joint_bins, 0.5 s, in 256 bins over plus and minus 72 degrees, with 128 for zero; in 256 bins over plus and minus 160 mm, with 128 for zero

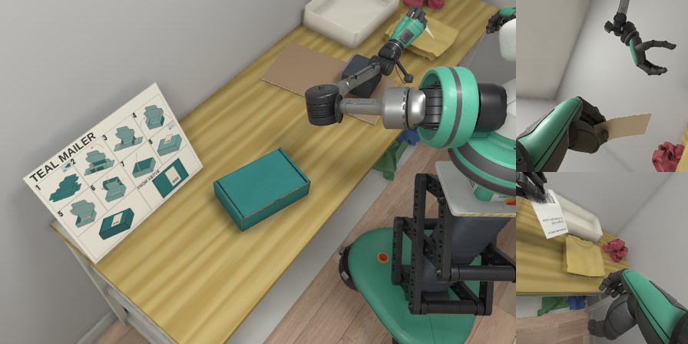R joints 120 54 -114 110 74 -49 45, 552 -148 176, 3 3 -100, 94 33 4, 56, tips 15 11 124, 21 82 125, 4 82 125, -13 83 122, -28 85 109. L joints 48 64 -63 112 75 31 -44, 575 130 214, 92 -33 -19, 2 54 -84, 0, tips 14 -43 123, 21 -56 124, 5 -55 123, -12 -70 122, -27 -72 110. Torso joints 233. Base. Camera -730 653 1149, 59 0 -81, 1 -100 1

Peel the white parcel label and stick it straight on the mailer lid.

128 128 128 128 128 128 128 149 128 128 128 128 128 128 128 128 128 128 128 128 128 128 128 123 75 131 120 200 145 10 1 128 128 128 128 128 128 128 128 128 128 128 128 128 128 128 128 128 128 128
